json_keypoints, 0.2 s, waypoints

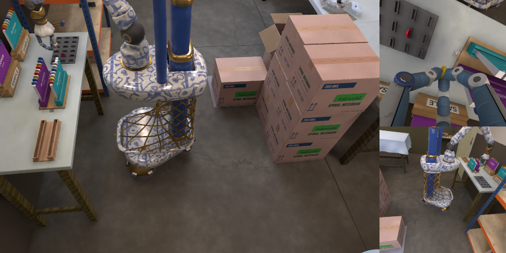R 484 -114 912, -1 -1 -100, 14 99 -1, 0, tips 0 -9 145, 6 5 144, -4 5 145. Base. Camera -10 1170 1915, -12 -58 -80, -99 13 6
{"arm": {"points": [484.5, -113.3, 1032.5, 482.5, -124.2, 912.6, 485.3, -104.4, 912.4], "thumb": [0.0, -9.0, 145.0], "index": [5.5, 4.7, 144.2], "middle": [-4.4, 4.7, 144.6]}, "base": [0.0, 0.0, 0.000]}

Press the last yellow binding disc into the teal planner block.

{"arm": {"points": [468.7, -59.5, 1053.3, 466.2, -89.5, 933.6, 470.1, -31.6, 933.1], "thumb": [0.0, 19.7, 124.3], "index": [-26.1, -15.6, 111.5], "middle": [28.1, -15.8, 110.7]}, "base": [-0.1, 0.2, 0.000]}
